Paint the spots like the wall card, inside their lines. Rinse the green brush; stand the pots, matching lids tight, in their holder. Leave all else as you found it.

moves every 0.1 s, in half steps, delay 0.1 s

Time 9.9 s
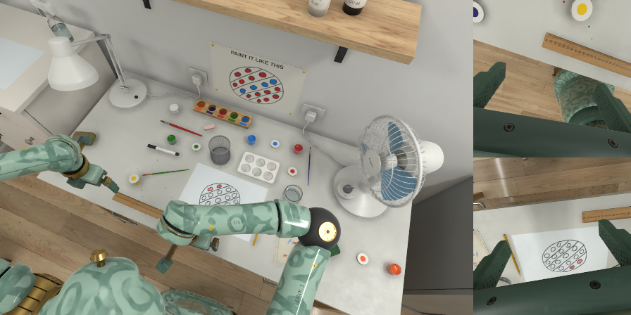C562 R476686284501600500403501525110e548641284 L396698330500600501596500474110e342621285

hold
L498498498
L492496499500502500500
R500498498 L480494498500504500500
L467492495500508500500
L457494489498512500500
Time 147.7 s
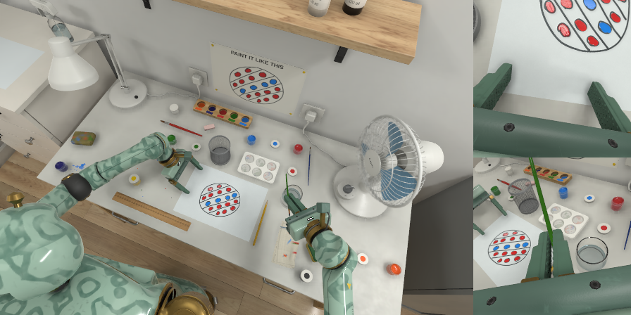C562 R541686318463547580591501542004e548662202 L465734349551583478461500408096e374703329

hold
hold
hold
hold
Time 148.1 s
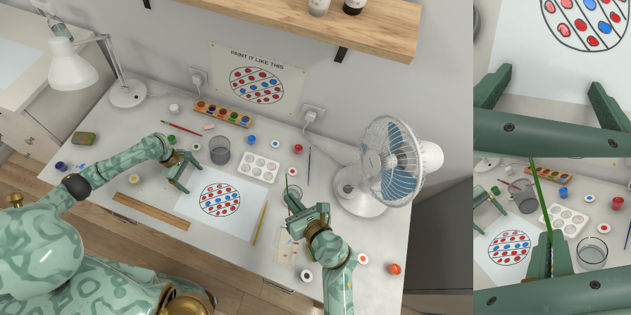C562 R541686318463547580591501542004e548662202 L465734349551583478461500408096e374703329

hold
hold
hold
hold
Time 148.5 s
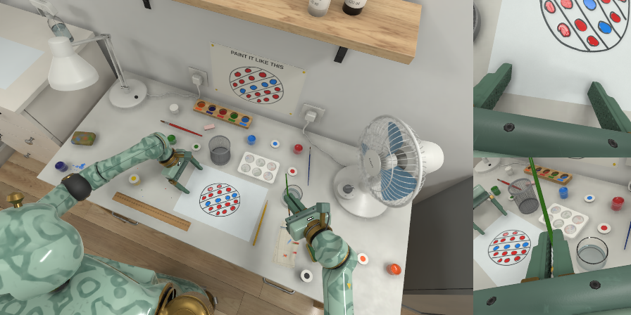C562 R541686318463547580591501542004e548662202 L465734349551583478461500408096e374703329

hold
hold
hold
hold
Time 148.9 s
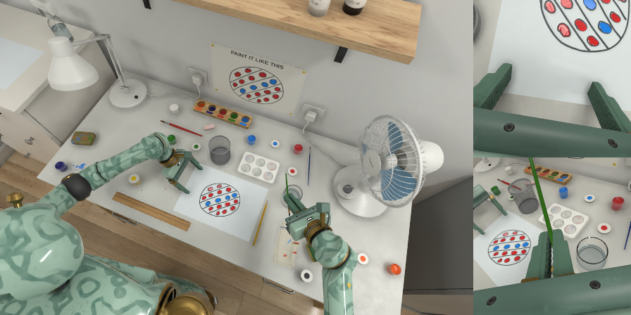C562 R541686318463547580591501542004e548662202 L465734349551583478461500408096e374703329

R502500506 L498504500
R517500539 L498474498502498504500
R534502574 L494440494502490506500
R539508585 L478436480503468514500
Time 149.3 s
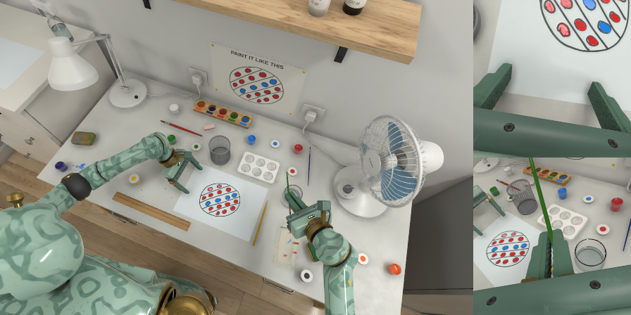C562 R543687322463547580591501542004e550662206 L465732349550584479461500408096e374702330

R536514575 L461458465506446526500
R522522544 L451478458505434532500
R509530517 L451488458502434530500
R502520502 L468496472500458520500e490442525
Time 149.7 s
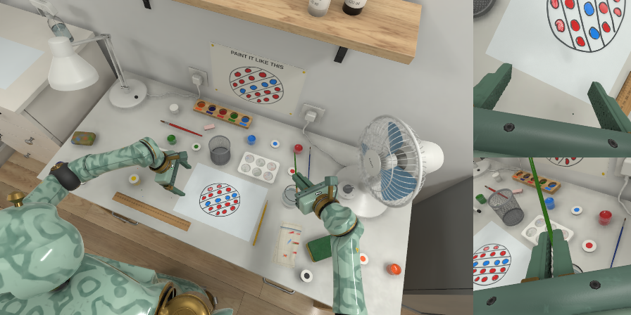C562 R550691337462547580591501542004e556661221 L457722342538593501502500400096e367691337

R500506500 Le490432525
L496500500498498502500e488426523
Le490424521
Le493424517
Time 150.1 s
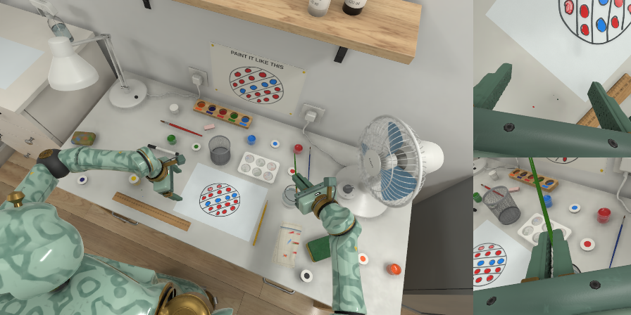C562 R550693337463547580591501542004e556661222 L454721340532595505514501401096e365676342

R500504498 L494498496498494502468e499430510
R500532498 L475494484497470514500
R498562498 L453492468494444525500
R500574500 L443490464488430529500
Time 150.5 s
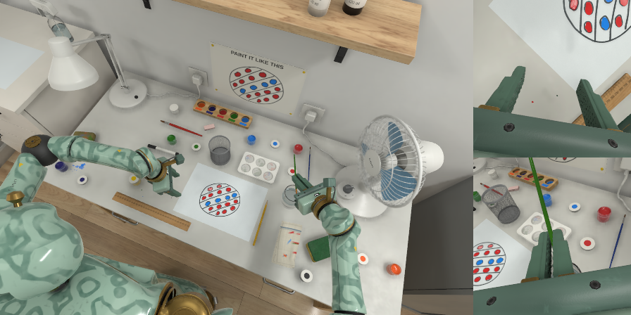C562 R550697337463547580591501542004e556661222 L451721337524597508529501404064e366661343

R502570500 L439488467484428529500
R510544503 L437484471480428528500
R515516507 L438482475478428526500
R492500497 L438482479474428522500
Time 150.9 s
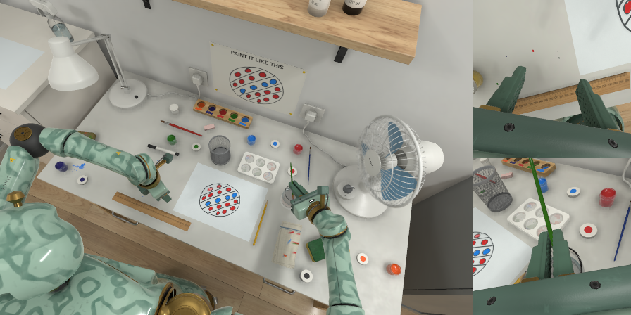C562 R551709338462547580591501542004e557662226 L438718331501600502573500432064e366648342

R471498486 L438482481471428518500
R494498494 L437480485469428513500
R523498508 L439480487467428509500
R504498504 L441480493466428505500
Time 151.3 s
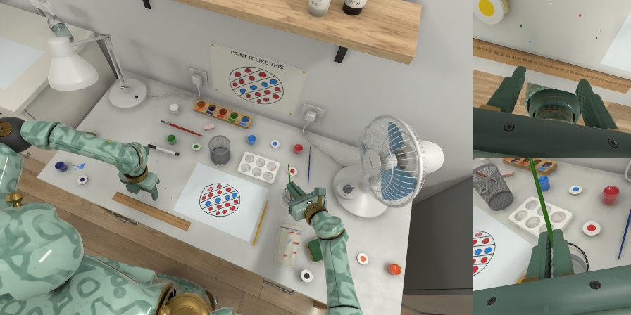C562 R550709337463547580591501542004e557662225 L425714327495598479598500479064e355643341

R475498490 L444478496466428501500
R492498495 L444476498467428495500
R523498508 L448478504469428490500
R506500504 L455480512471430486500
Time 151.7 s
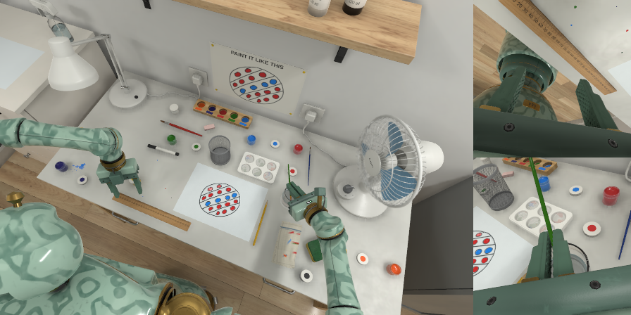C562 R549709337463547580591500542004e556661224 L414710327511591459596500526064e338643338

R477500490 L457480517472430482500
R494496494 L458478523474430478500
R523496508 L460478529478430476500
R506500504 L465480539482430473500
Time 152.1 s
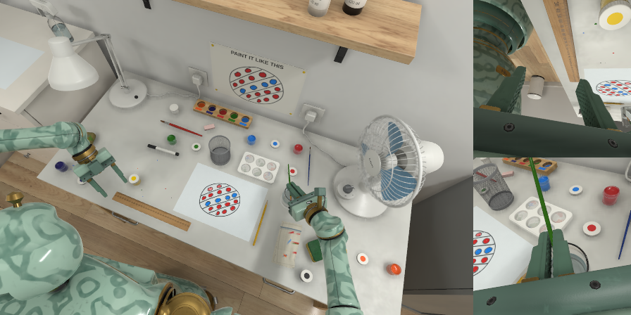C562 R550709337463547580591501542004e557661225 L403705332550576458564500577064e308651322

R477500490 L467480543486430471500
R494498494 L466478547489430469500
R523498508 L466480553493430468500
R504502504 L469482561499430468500
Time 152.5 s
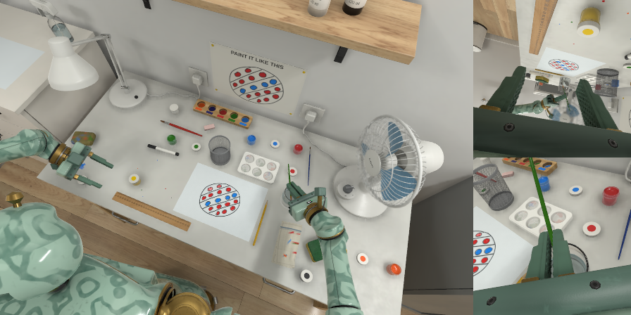C562 R550709337463547580591501542004e557661225 L395701342581557487516500599064e293658303

R477500490e495504482 L467480565503430468500
R494498494e498504494 L465478567507430467500
R525498510e501502516 L467482565510432471500
R525500512 L478488546509454481500
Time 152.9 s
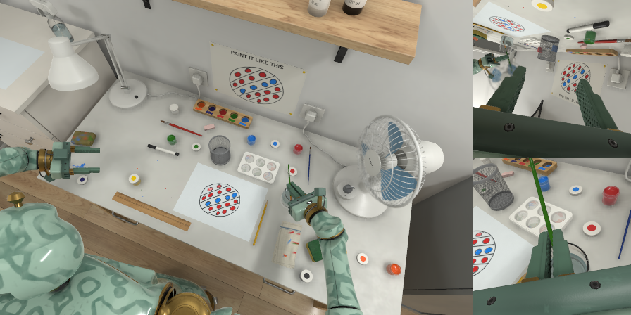C562 R549709337463547580591500542004e556662224 L389697354588538527471499596064e288662291

R506500502 L490492523507478489500
R494498496 L497496510504488494500
R492498497 L501496508504490494500
R492500497 L499496510504490496500
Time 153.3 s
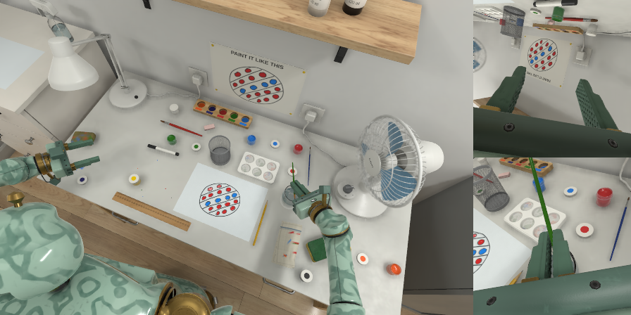C562 R551709338463547580591500542004e557662225 L386695361582527550448499586064e287662288

R494500494 L495498510502490498500
R494498494 L493498511502490498500
R492498497 L493498511502488498500
R492498497 L495498510502488498500
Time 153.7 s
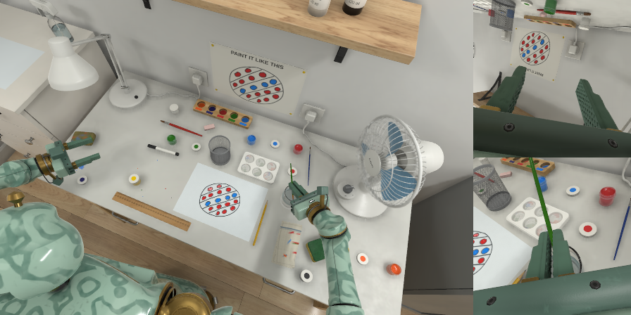C562 R550709337463547580591501542004e556662224 L385695364579523556442499582064e287662289

R492500497 L495496508504490498500
R492500495 L495496508504490498500e498494504
R492500495e500502494 L495496510502490498500e500494506
R494498494 L495496510502490496500e500496506
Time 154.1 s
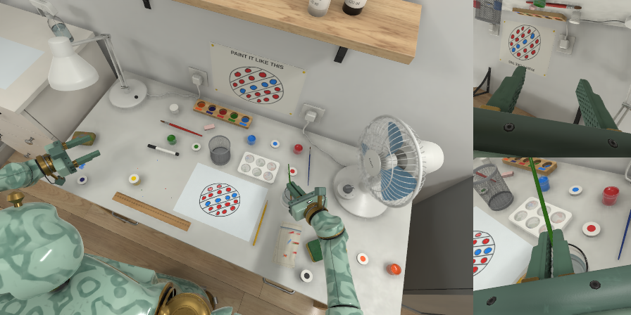C562 R548709336463547580591501542004e556662223 L384694366575520563436499577064e287662289

R496498498 L495498508504490496500e498500506
R515500507 L496498504e498500504
R533500515 Le498500502
R510500505 L500498500
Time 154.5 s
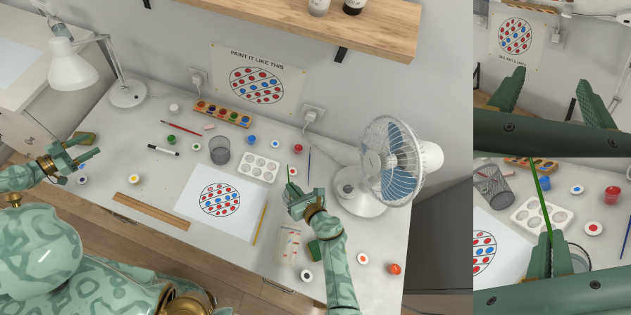C562 R549709337463547580591500542004e556662224 L383694368572518567432499573064e287661290

R477498488
R489496493
R523498508
R508502505
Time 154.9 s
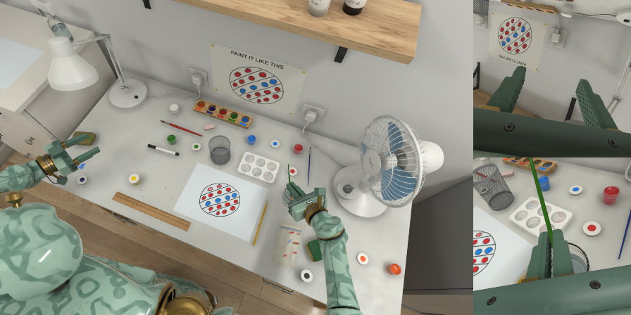C562 R550709337463547580591500542004e557662225 L383694367572518567432499573064e287661290

R477500490
R489496493
R523498508
R510500505
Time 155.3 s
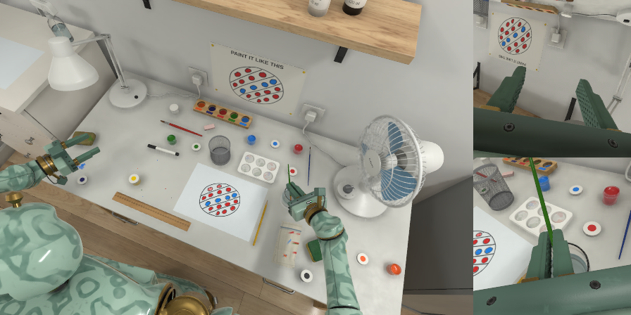C562 R550709337463547580591500542004e557662225 L383694367572518567432499573064e287661290

R477500490
R489496493 L498498498
R523498508
R510502505
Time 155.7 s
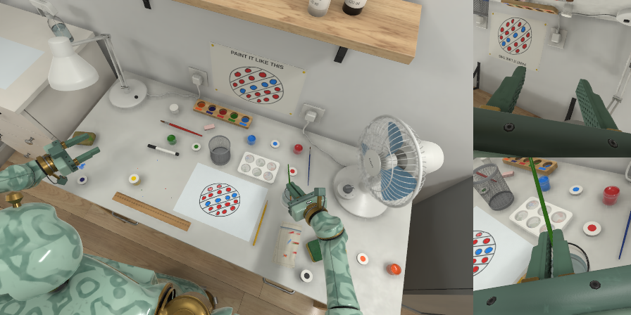C562 R550709337463547580591500542004e557662225 L382694368572518567432499573064e287661290

R477500490
R490496495
R523498508
R508502505
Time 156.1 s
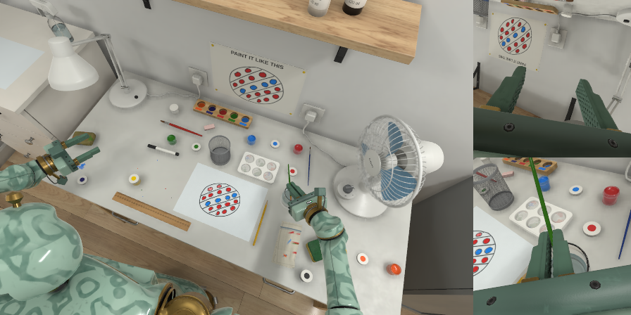C562 R550709337463547580591500542004e557662225 L383694368572518567432499573064e287661290

R475500490
R479490490
R506482500
R514460505
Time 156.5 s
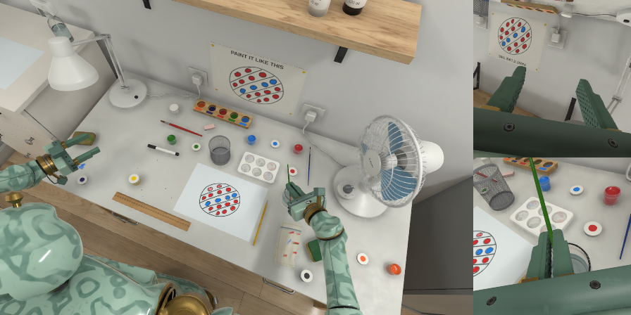C562 R548708336463547580591500542004e556662223 L383694368572518567432499573064e287661290

R506432504
R496416500500502500500
R488414503498504498500
R465422515492512497500
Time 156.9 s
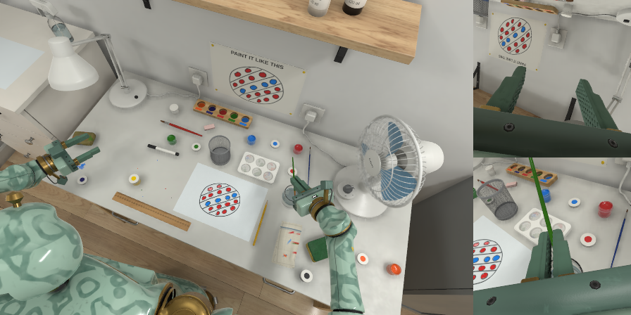C562 R549694337464547580591500541004e556660221 L383694368572518567432499573064e287661290

R444430525488522497500
R457454517492518497500
R485480507
hold
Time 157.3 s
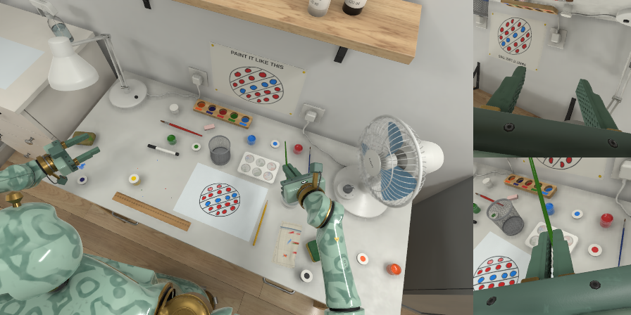C562 R541682341474553581595500530004e556659224 L382694368572518567432499573064e287661290

hold
R500500498
hold
L500498498
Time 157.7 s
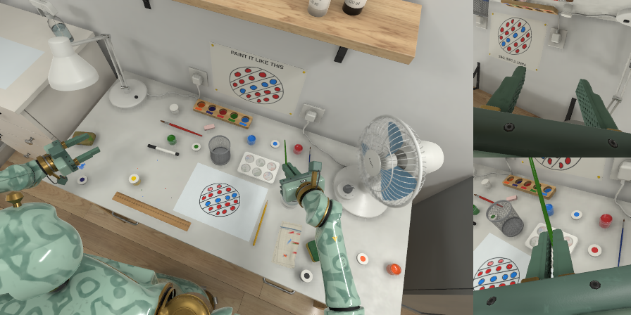C562 R541682341474553581595500530004e556659224 L383694368572518567432499573064e287661290

hold
L498498498
hold
hold
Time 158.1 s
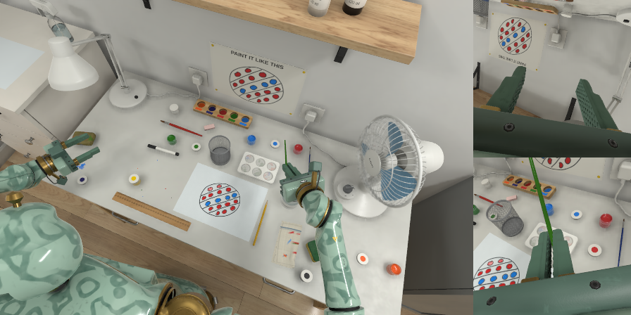C562 R541682341474553581595500530004e556659224 L382694368572518567432499573064e287662290

hold
R461490515490516499500
R424480530480530498500
R409478539478538496500
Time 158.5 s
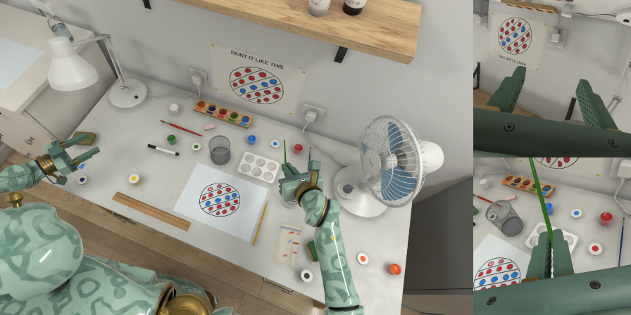C562 R536681343480558579597501523004e557658230 L383694367572518567432499573064e287662290

R405484540478542498500
R405492540476544500500e490470647
R405498536476544502500e470460657
R406504532476542502500e452454652
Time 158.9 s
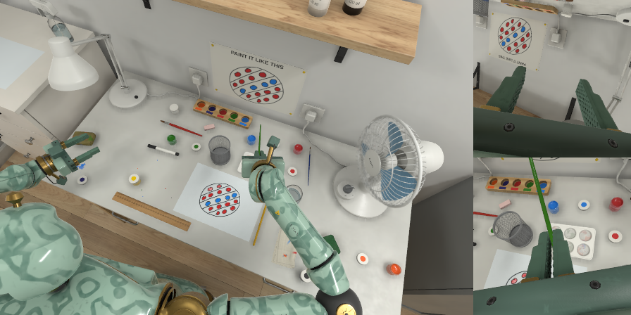C562 R515678352504571570600501493004e555652260 L383694368572518567432499573064e287662290

R406510530474542504500e435450644
R408512525475542508500
R407514521477542510500
R407518517477540512500
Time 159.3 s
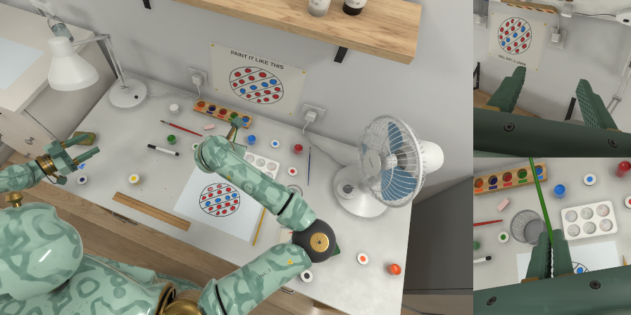C562 R495680358521583552592501462004e539643288 L382694368572518567432499573064e287661290

R407518515479540512500
R407522511479542514500
R406528507481542516500
R406536503481542520500
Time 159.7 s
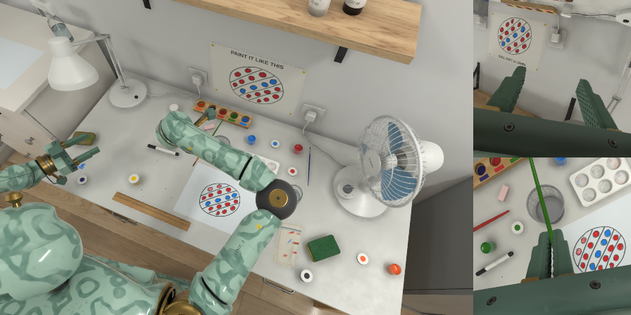C562 R475685361526592530575500434004e519641305 L382694368572518567432499573064e287661290

R408544501484542521500
R409558497486542521500
R411570493488542521500
R417582489490542523500
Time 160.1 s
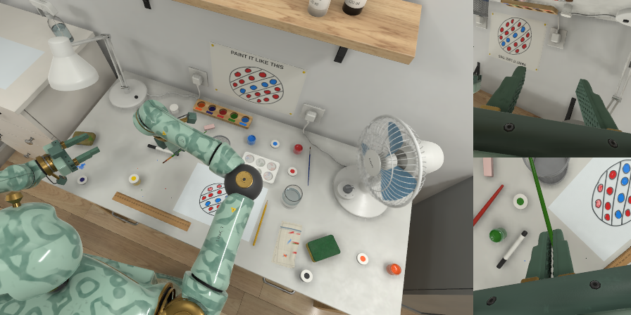C562 R455696360519598510550500414004e503651314 L382694368572518567432499573064e287661290

R423594486492542525500
R431602487494538523500
R439604489495530518500e474586498
R459600491499520512500
